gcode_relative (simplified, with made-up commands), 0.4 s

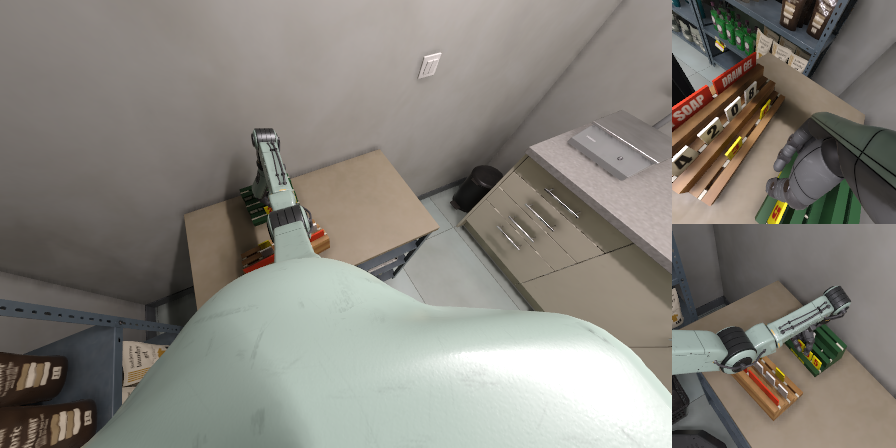R 663 35 133, -10 -38 -92, -24 91 -35, 2, tips 24 30 149, 27 60 147, 7 43 87, -12 40 81. Camera 93 -20 889, 46 -15 -87, -31 -95 0

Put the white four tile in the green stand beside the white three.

G91 G1 X-18.6 Y-15.3 Z0.9 A1.7 B1.5 C-16.0 S2.1
